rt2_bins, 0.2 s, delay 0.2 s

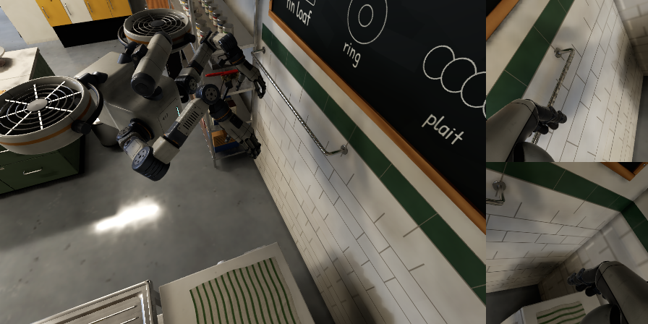R 457 -62 1431, 0 0 -100, 100 0 0, 96, tips 15 -12 123, 21 106 124, 4 106 125, -13 107 122, -28 104 102. L 337 274 1389, 0 0 -100, -100 0 0, 96, tips 15 12 123, 21 -106 124, 4 -106 125, -13 -107 122, -28 -104 102. Camera 695 -573 2082, -25 55 -80, 91 42 0

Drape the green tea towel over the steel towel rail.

0 128 128 115 128 128 128 0 128 128 128 128 128 128 128 128 128 128 128 128 128 128 128 128 128 115 128 128 128 0 128 128 128 128 128 128 128 128 128 128 128 128 128 128 128
